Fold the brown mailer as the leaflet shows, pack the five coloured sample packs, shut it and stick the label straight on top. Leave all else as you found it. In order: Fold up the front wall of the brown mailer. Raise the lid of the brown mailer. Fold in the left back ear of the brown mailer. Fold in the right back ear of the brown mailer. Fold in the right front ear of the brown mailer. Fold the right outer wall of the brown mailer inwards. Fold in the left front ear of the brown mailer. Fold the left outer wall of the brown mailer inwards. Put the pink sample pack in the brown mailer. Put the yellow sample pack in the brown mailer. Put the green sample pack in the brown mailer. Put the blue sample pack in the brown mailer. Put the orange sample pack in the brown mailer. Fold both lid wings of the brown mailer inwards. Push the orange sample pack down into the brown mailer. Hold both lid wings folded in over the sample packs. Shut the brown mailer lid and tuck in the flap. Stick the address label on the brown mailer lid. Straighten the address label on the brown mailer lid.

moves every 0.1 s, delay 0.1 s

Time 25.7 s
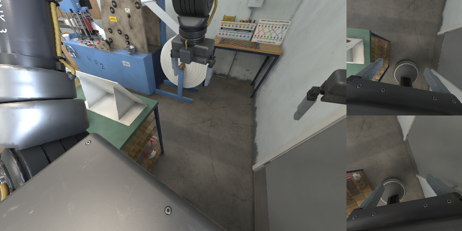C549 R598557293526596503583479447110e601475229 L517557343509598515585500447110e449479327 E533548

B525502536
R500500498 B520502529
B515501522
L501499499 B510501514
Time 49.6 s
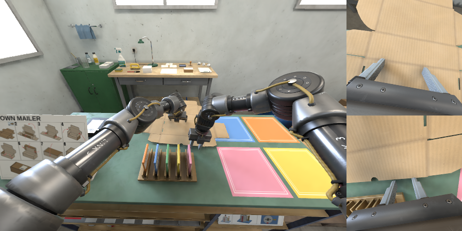C538 R532640353487599499599513499040e582539320 L510639414508585552599500484100e472563329 E506538

R500498508507503499500
R500496508509504498500
R500495508510504499500
R500492509513504499500
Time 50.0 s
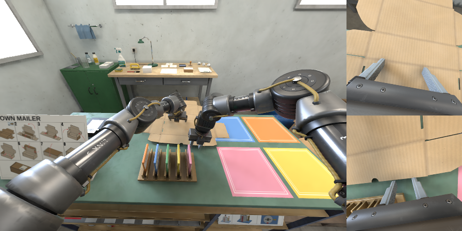C538 R532639353489599508599511496040e583537319 L510639414508585552599500484100e472563329 E506538

R500490510515503499500
R500492509512501499500
hold
hold
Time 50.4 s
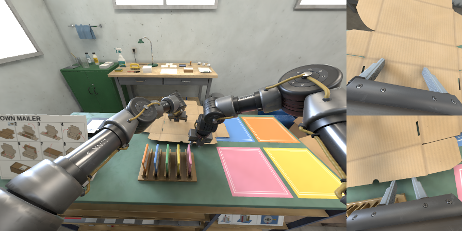C538 R532635354491597524599511495040e585534318 L510639414508585552599500484100e472563329 E506538

hold
R500495509507501500500
R500488512514501500500e501486496
R500484517519503499500e498484496 L500523498
R501485522518505499500
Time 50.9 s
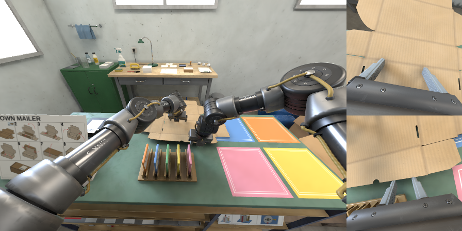C538 R532633355491595531599511494040e586532318 L510639414508585552599500485100e472563329 E506538

R501487527512507499500
R501489529506506499500
R502491529502506500500
R502496529501505500500
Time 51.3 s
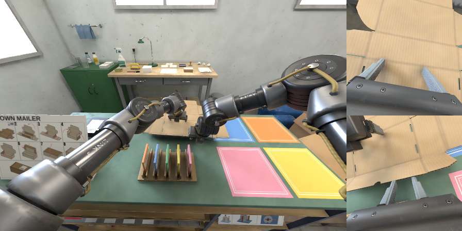C538 R533627361495588546599511490040e583529317 L510639414508585552599500485100e472563329 E506538

R502500531500504500500
R503504532
R504507535499501498500e493515506
R504511537498501496500e489519507
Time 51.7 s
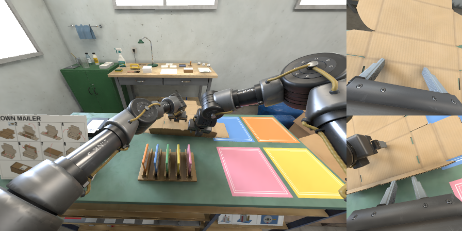C538 R533623370497588548598512485040e582528317 L510639414508585553599500485100e472563329 E506538

R505517537498501496500
R504522535
R504527530
R503530524e490527507
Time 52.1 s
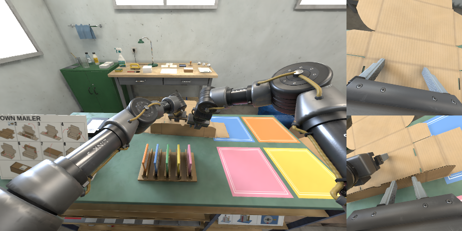C538 R535624382500587548598509484040e579534319 L511639414508585552599500485100e473563329 E506538

R503527520e495528506
R502525515e498525504
R502527512
R502531511
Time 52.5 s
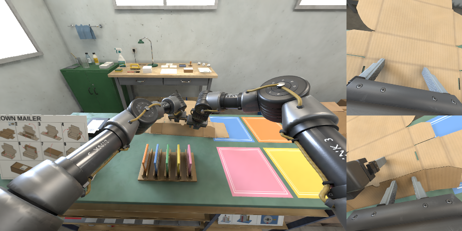C538 R535631388501588548598507484040e576543322 L511639414508585553599500485100e473564329 E506538

R502532509
R502533508
hold
hold
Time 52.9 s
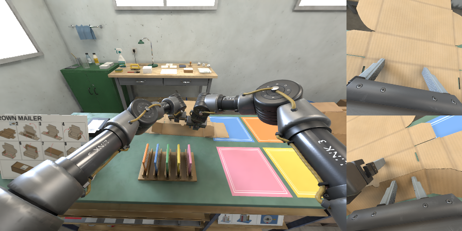C538 R536633390503587550598506484040e575545323 L511639415509584553599500484100e473564330 E506538

hold
R501525504
hold
hold
